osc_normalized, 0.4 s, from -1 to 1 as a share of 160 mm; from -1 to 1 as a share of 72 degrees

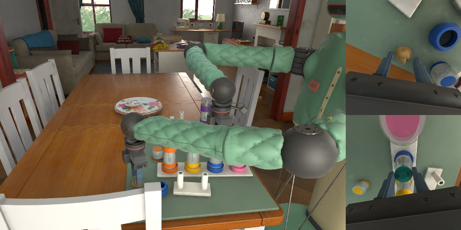R 632 88 917, 0 0 -100, -6 100 0, 39. L 942 123 821, 0 0 -100, -23 97 0, 46. Base. Camera 958 870 1393, -17 -90 -40, -98 19 1

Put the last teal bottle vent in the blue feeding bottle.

[-0.001, -0.002, -0.031, 0.000, 0.000, 0.000, 0.32, -0.003, 0.000, -0.076, 0.000, 0.000, 0.000, 0.17, 0.000, 0.000, 0.000]
